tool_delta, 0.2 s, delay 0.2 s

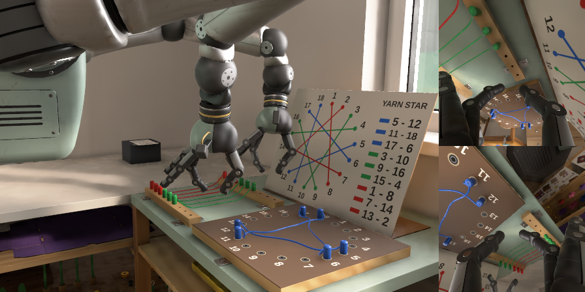R -12 216 790, -2 96 27, -98 -7 17, 25, tips 0 -22 145, 23 97 134, 0 20 147, -23 103 129. L 126 216 963, -9 96 -26, 99 8 -7, 24, tips 0 22 145, 23 -101 131, 0 -20 147, -23 -103 129. Base. Camera 313, 0 17 99, 100 0 0

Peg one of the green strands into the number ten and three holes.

R442573522500500500499t500500500i500505495m500500500r500500500 L537475494502500509499t500500500i500498498m500500500r500499500 B500500500
